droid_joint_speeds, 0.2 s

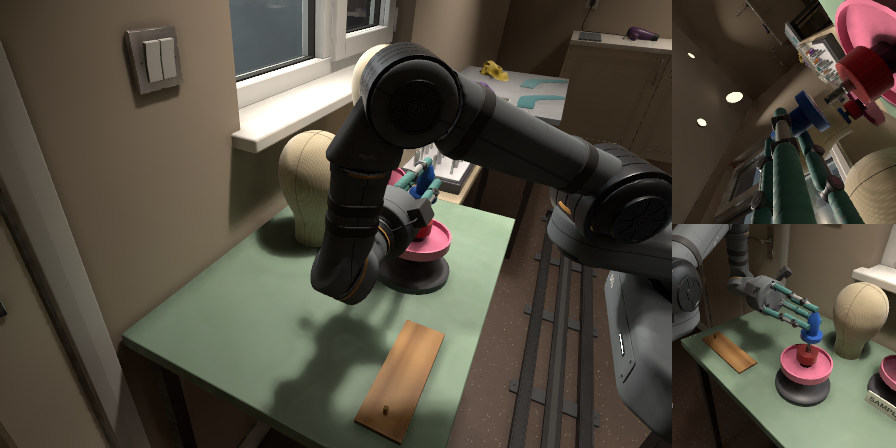R joints -8 -20 59 116 -97 119 -135, 470 -123 221, -9 -99 6, -3 -6 -100, 35. Torso joints 718. Camera 335 567 546, 34 -77 -54, -90 -43 4

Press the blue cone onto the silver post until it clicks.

[0.00, -0.01, 0.13, -0.06, 0.10, -0.14, 0.14, 0.83, 0.000]
